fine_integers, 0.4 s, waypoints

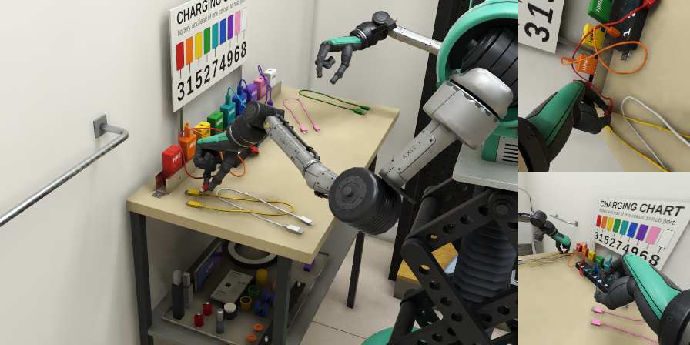R 454 -302 163, 6 62 -78, 79 45 42, 14, tips 15 26 124, 15 67 126, 6 43 74, -10 40 66, -21 39 59. L 571 143 38, 19 36 -91, -87 50 2, 1, tips 14 -34 124, 16 -57 125, 6 -44 67, -10 -40 59, -21 -40 54. Base. Camera 17 1188 744, 33 -80 -50, -91 -40 4
45441,-30214,16277,-12340,-24689,-8987,1421,1501,2611,12441,1532,6744,12590,611,4320,7382,-1008,4026,6585,-2110,3904,5924,57129,14278,3776,-13864,23998,3191,73,1419,-3444,12379,1601,-5664,12510,649,-4370,6720,-957,-4001,5919,-2114,-3966,5372,0,0,0

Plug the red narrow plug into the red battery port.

45387,-30252,16221,-12530,-24748,-8914,1442,1489,2623,12440,1504,6812,12583,601,4317,7388,-1015,4054,6561,-2127,3961,5867,57112,14263,4795,-13871,24008,3190,22,1775,-5838,11430,2052,-3300,11390,649,-4371,6422,-964,-4056,5805,-2122,-4089,5136,3,-66,-2
